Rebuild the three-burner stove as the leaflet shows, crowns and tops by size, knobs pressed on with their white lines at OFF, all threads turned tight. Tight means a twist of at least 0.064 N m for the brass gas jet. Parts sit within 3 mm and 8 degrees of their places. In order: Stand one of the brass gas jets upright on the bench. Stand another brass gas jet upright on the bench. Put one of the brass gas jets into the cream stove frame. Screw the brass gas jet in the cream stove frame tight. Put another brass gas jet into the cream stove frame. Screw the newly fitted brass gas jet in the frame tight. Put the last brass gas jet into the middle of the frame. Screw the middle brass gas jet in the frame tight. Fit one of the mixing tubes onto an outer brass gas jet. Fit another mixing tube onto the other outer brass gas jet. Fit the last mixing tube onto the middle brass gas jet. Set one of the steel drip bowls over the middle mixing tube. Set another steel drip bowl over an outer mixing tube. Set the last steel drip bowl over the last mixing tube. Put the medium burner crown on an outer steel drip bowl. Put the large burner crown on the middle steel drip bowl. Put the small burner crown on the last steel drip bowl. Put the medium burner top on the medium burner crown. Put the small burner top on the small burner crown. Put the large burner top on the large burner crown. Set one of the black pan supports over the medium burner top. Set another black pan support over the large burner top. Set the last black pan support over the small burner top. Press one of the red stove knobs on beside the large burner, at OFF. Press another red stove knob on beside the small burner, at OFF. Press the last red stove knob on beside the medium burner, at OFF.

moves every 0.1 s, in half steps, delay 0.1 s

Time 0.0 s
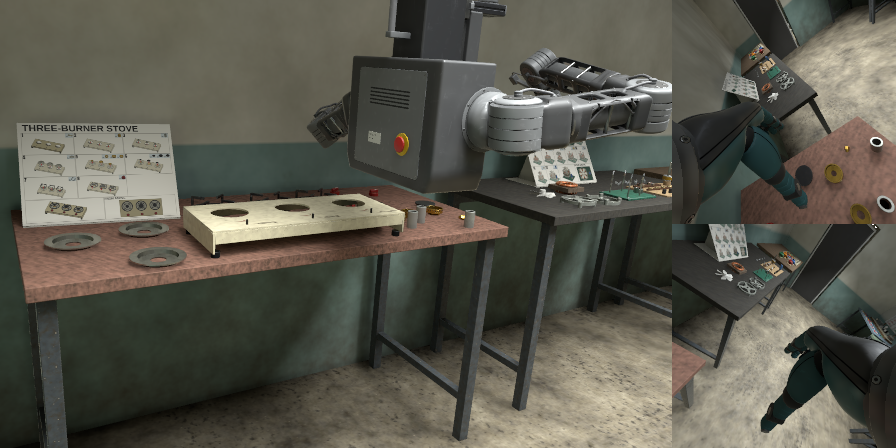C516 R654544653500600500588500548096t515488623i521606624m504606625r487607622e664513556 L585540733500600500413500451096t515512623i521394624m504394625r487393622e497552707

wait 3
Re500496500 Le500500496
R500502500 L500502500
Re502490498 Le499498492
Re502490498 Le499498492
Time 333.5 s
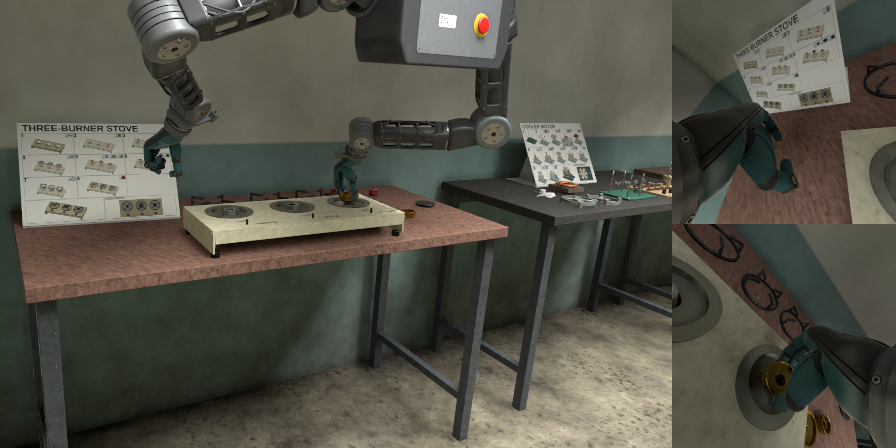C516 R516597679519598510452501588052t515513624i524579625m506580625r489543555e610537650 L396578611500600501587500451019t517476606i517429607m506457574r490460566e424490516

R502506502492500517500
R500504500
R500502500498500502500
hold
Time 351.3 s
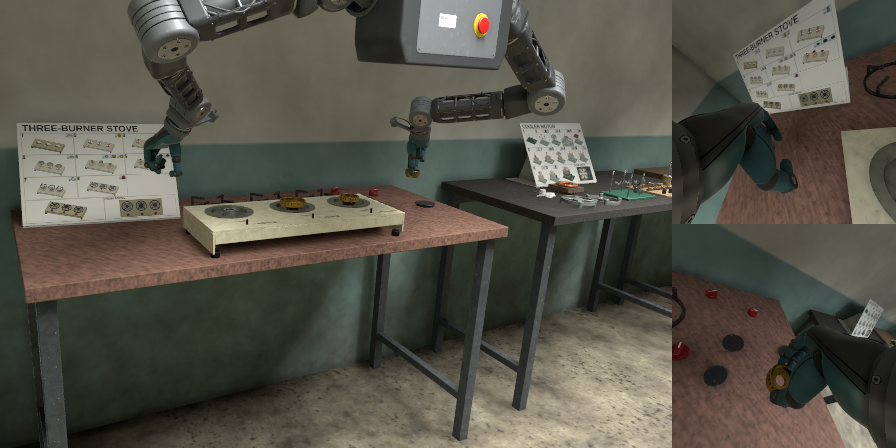C516 R569580716500600501519499598040t515519624i524573625m506574625r490541557e647512657 L396578611500600501587500451019t517476606i517429607m506457574r490460566e424490517

hold
Rr500501499
R500500500
hold
B501500504
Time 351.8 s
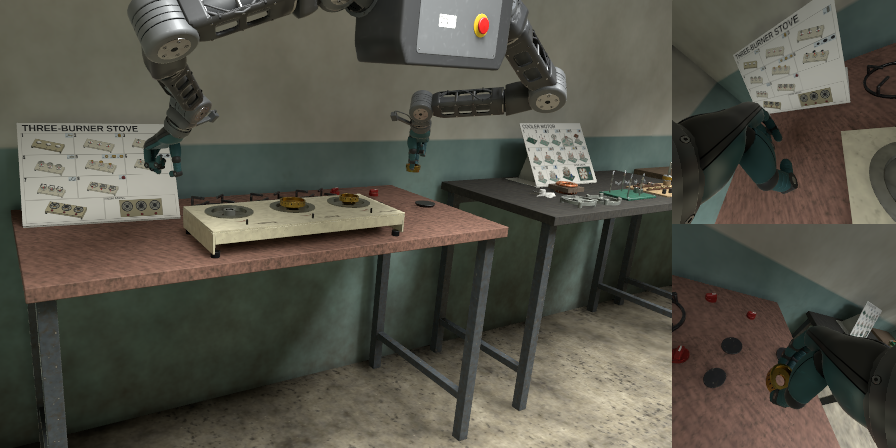C516 R569577716500600501519499598040t515519624i524573625m506574625r490543556e648511658 L396578611500600501587500451019t517476606i517429607m506457574r490460566e424490516

B504500514
B508499530
B513498546
B516497560
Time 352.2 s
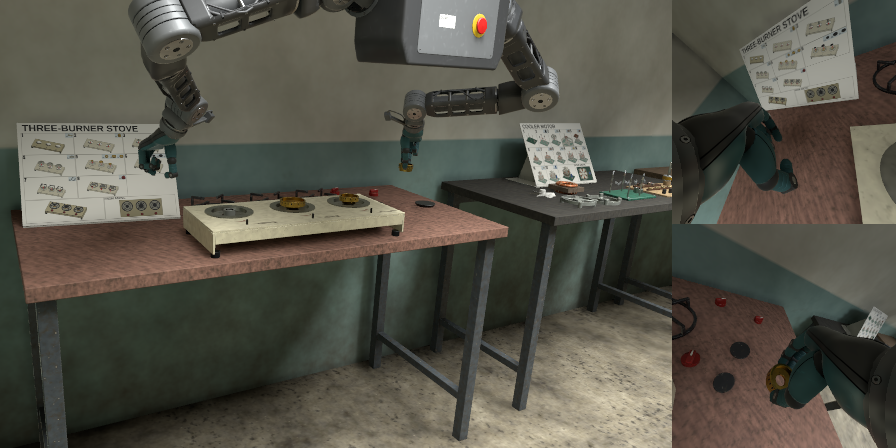C516 R558577720500600501512499599040t515519624i524573625m506574625r490543556e640511667 L392578603500600501590500457019t517476606i517429607m506457574r490460566e427490510

B519496570
B521495575
B521494577
B520492575
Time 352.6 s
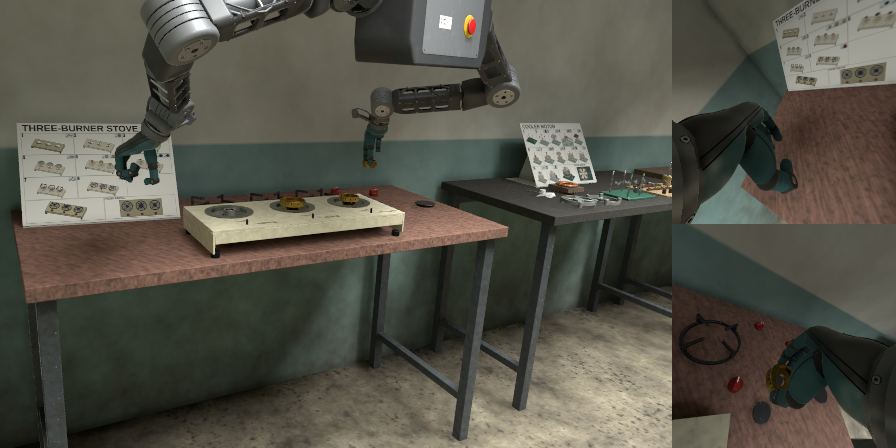C516 R529577725500600501495499600040t515519624i524573625m506574625r490543556e623511685 L387578581500600501597500474019t517476606i517429607m506457574r490460566e436490498

B518492569
B515493558
B511494545
B507496530
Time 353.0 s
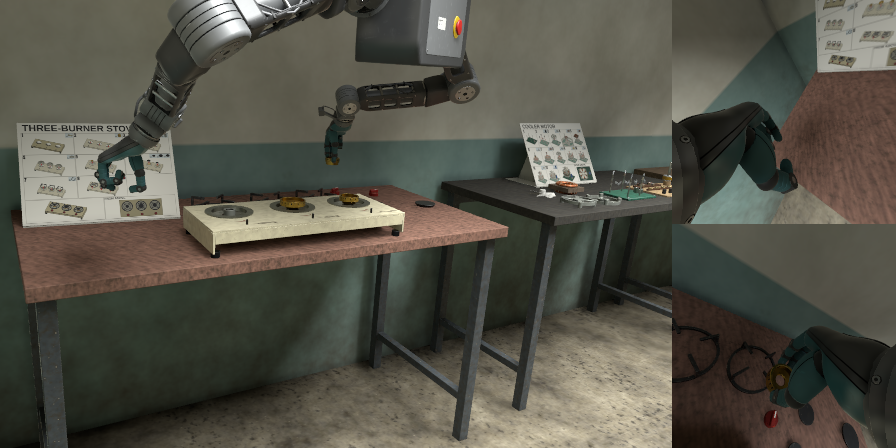C516 R500577727500600501477499597040t515519624i524573625m506574625r490543556e598511705 L386578559499600501600501492019t517476606i517429607m506457574r490460566e451490486

hold
hold
hold
hold
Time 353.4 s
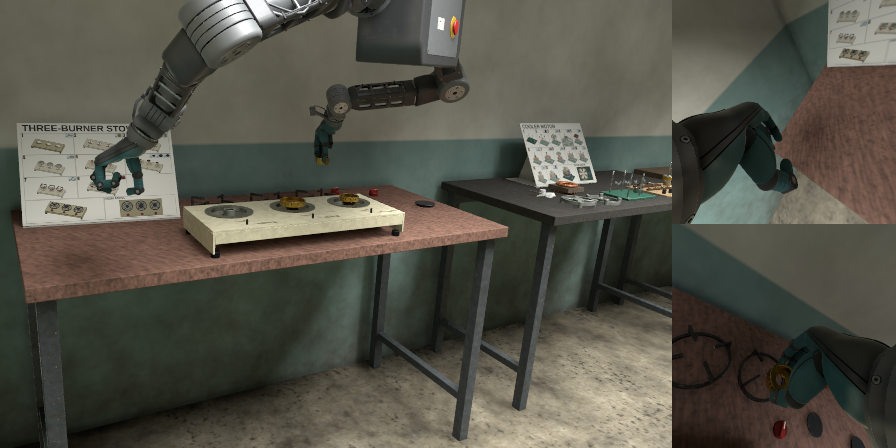C516 R495578726500600501473499596040t516519624i524573625m506574625r490543556e591511710 L387578555500600501600500495019t517476606i517429607m506457574r490460566e455490483

hold
hold
hold
R486502480500492500500
R471506455500482500500
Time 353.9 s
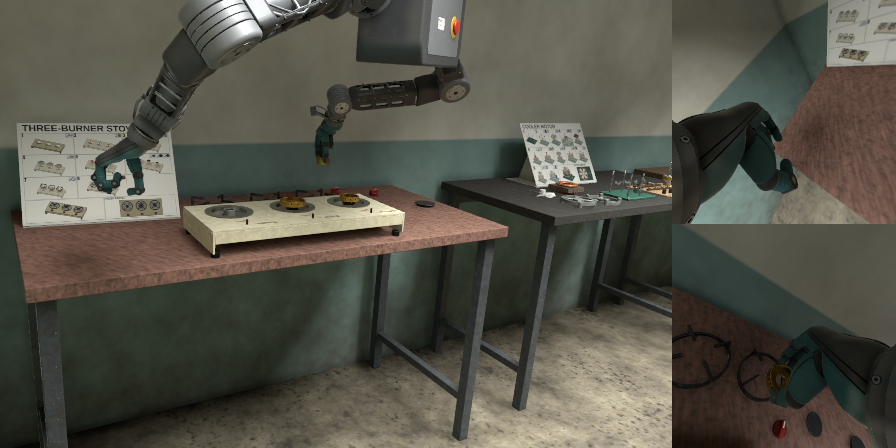C516 R495577726500600501473499596040t516519624i524573625m506574625r490543556e592511710 L387578555500600501600500495019t517476606i517429607m506457574r490460566e455490483

R453510427500472500500
R444512414500468500500
R439514407500464500500
R437514407500464500500e457538481
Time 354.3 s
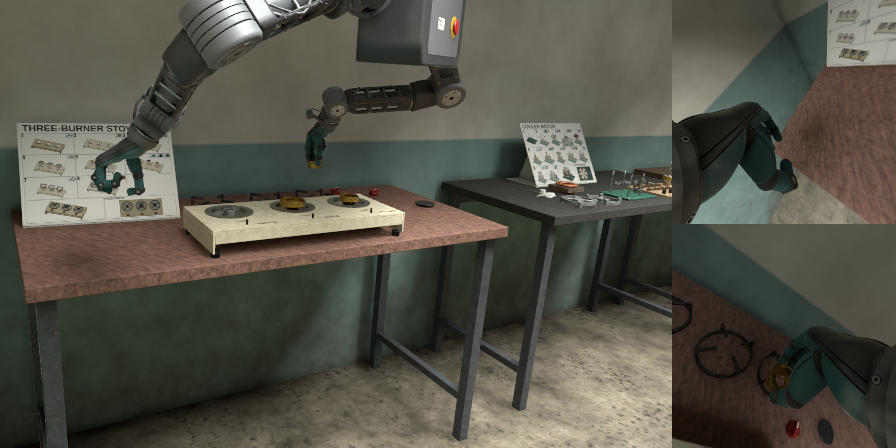C516 R487579714500600501458499591040t516519624i524573625m506574625r490543556e587516707 L387578555500600501600500495019t517476606i517429607m506457574r490460566e455490483

R439514407500464500500e455534481
R437514409500464502500e453534479
R439514407498462502500
R439514407498464500500
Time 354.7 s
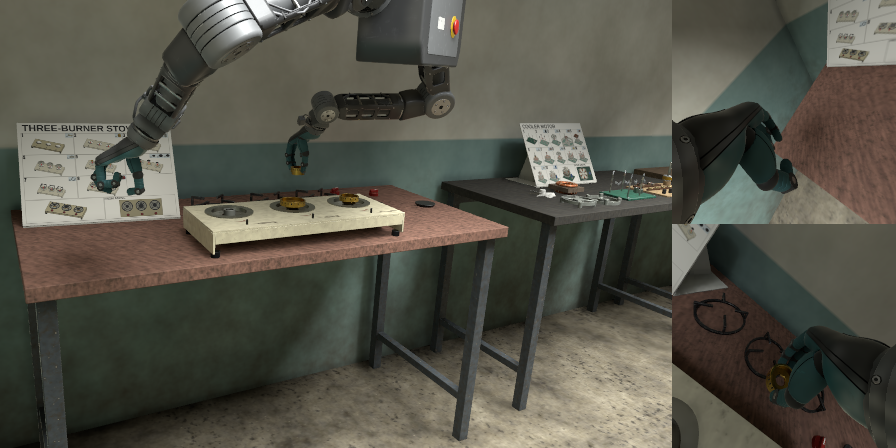C516 R474582695500600501436499577040t516519624i524573625m506574625r490543556e578524702 L387578555499600501600501495019t517476606i517429607m506457574r490460566e455490483

R439512407498464500500
R439514407500464500500
R441514408500464500500e441524477
R439512407500464500500
